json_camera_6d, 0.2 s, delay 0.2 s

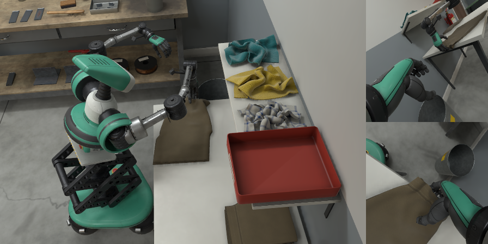R 40 -121 2039, 9 99 11, -1 -11 99, 78, tips 15 0 124, 21 94 126, 4 94 125, -12 94 121, -28 95 107. L -124 -419 2254, 41 82 40, -60 -9 79, 57, tips 15 -11 124, 21 -83 125, 4 -83 125, -13 -84 122, -27 -85 109. Base. Camera 2241, -6 -67 -74
{"right": {"position": [0.040, -0.121, 2.039], "rotation": [-0.996, 0.088, 0.002, -0.008, -0.105, 0.994], "gripper": 0.078, "thumb": [0.015, 0.000, 0.124], "index": [0.021, 0.094, 0.126], "middle": [0.004, 0.094, 0.125], "ring": [-0.012, 0.094, 0.121], "little": [-0.028, 0.095, 0.107]}, "left": {"position": [-0.124, -0.419, 2.254], "rotation": [-0.681, 0.571, -0.459, -0.605, -0.086, 0.792], "gripper": 0.057, "thumb": [0.015, -0.011, 0.124], "index": [0.021, -0.083, 0.125], "middle": [0.004, -0.083, 0.125], "ring": [-0.013, -0.084, 0.122], "little": [-0.027, -0.085, 0.109]}, "base": [0.000, 0.000, 0.000]}

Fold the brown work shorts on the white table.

{"right": {"position": [0.040, -0.123, 2.037], "rotation": [-0.996, 0.087, 0.001, -0.008, -0.104, 0.995], "gripper": 0.073, "thumb": [0.015, 0.004, 0.124], "index": [0.021, 0.091, 0.126], "middle": [0.004, 0.090, 0.125], "ring": [-0.012, 0.090, 0.121], "little": [-0.028, 0.092, 0.109]}, "left": {"position": [-0.124, -0.418, 2.254], "rotation": [-0.681, 0.570, -0.459, -0.605, -0.086, 0.791], "gripper": 0.057, "thumb": [0.015, -0.011, 0.124], "index": [0.021, -0.083, 0.125], "middle": [0.004, -0.084, 0.125], "ring": [-0.013, -0.084, 0.122], "little": [-0.027, -0.085, 0.109]}, "base": [0.000, 0.000, 0.000]}
